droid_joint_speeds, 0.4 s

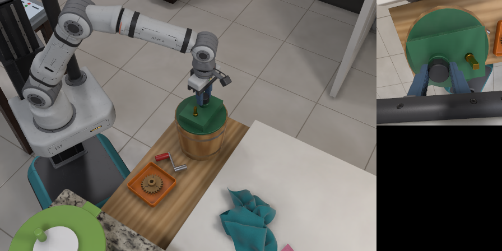R joints -47 27 78 0 75 -150, 457 426 242, 0 0 -100, 30 -95 0, 33. Torso joints 380. Camera 1208 -97 1306, -51 31 -80, 55 84 -2

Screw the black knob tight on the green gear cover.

[0.00, 0.00, 0.00, 0.00, 0.00, 0.09, 1.00, 0.000]
